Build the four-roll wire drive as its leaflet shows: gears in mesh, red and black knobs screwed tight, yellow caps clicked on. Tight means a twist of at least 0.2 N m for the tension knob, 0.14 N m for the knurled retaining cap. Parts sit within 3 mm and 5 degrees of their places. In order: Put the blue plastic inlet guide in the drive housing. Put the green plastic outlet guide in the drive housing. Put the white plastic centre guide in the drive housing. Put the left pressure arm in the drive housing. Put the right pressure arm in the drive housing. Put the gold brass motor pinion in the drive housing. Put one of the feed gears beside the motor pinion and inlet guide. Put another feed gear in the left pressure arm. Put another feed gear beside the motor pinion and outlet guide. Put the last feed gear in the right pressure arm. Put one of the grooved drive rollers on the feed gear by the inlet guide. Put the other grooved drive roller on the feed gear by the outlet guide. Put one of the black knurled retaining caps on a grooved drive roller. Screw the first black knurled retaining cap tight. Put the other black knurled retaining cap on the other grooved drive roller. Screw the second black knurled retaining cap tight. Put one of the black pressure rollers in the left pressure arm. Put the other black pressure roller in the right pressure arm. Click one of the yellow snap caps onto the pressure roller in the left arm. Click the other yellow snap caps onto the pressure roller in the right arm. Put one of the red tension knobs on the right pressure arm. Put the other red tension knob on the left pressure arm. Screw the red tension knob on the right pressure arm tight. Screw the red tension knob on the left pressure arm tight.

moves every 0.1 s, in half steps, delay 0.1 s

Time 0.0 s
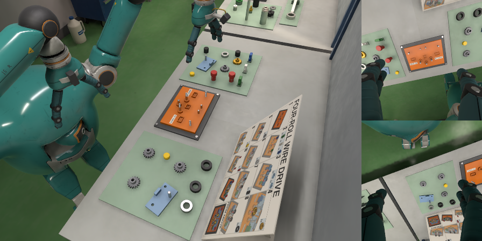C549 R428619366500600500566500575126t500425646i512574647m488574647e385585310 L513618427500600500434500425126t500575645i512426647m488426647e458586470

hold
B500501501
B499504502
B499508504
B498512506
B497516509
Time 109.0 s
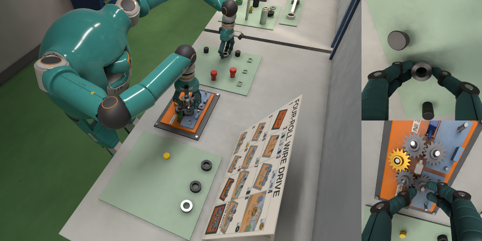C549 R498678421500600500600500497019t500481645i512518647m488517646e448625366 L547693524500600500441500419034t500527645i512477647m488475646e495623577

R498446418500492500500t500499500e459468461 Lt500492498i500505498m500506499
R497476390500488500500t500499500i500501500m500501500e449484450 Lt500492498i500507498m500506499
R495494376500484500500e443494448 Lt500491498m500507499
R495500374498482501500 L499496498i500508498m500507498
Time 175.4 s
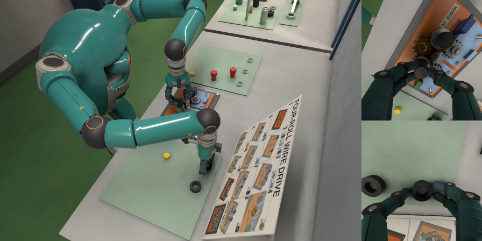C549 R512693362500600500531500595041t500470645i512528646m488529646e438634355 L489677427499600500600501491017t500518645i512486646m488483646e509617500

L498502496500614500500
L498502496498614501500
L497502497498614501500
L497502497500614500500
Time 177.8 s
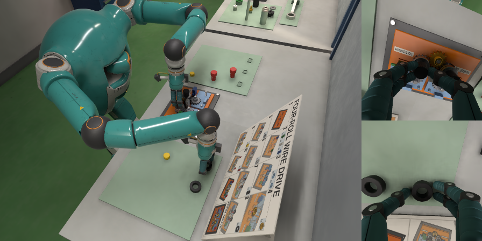C549 R512693362500600500531500595041t500470645i512529647m488529646e438634355 L488678427500600499520501598017t500518645i512486646m488483646e510628499

hold
L500500500500500500500
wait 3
L503502501t500494498i500505498m500505498
L503504501502490499500t500499500i500501500m500501500
L503504501502450499500t500501500i500499500m500499500
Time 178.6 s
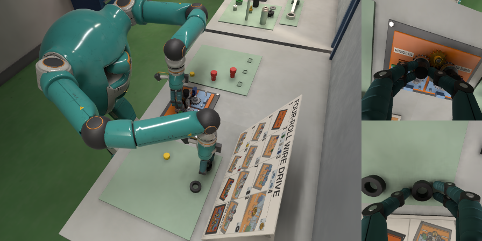C549 R512693362500600500531500595041t500470645i512529647m488529646e438634355 L488678427499600499519501598017t500518645i512485646m488483646e510628499

L503504501502410499500t500503500i500497500m500498500
L502502499502392499500t500504500i500496500m500497500
L500500500500388500500t500503500
L498500501500386500500t500501500
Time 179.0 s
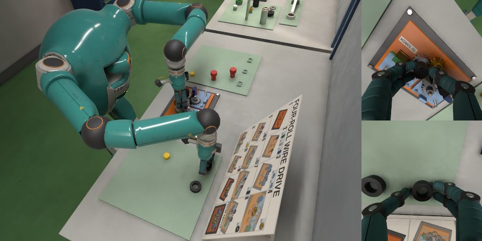C549 R512693362500600500531500595041t500470645i512528647m488529646e438634355 L488678427500600500455500590024t500522645i512482647m488480647e510627499

L500500500502386499500t500499500
L499500498502388499500
L499500498500388500500
L499500498499388498500
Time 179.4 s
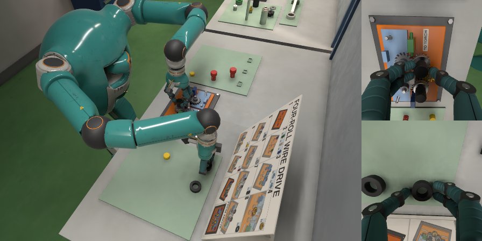C549 R512693362500600500531500595041t500470645i512529647m488529646e438634355 L488678427499600500403499526025t500522645i512481647m488479647e510626499

L500500500501388497500i500498500
L499500498502388499500t500501500e499488498
L501500497500388500500i500498500
L502500499500388500500
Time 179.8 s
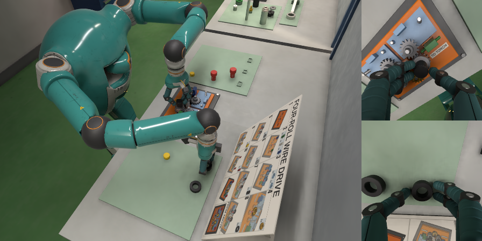C549 R512693362500600500531500595041t500470645i512529647m488529646e438634355 L488678427500600500417500445026t500522645i512480647m488479647e510624498

L500500500500388500500
L502500499502388499500
L502500499502388499500
L500500500501388497500
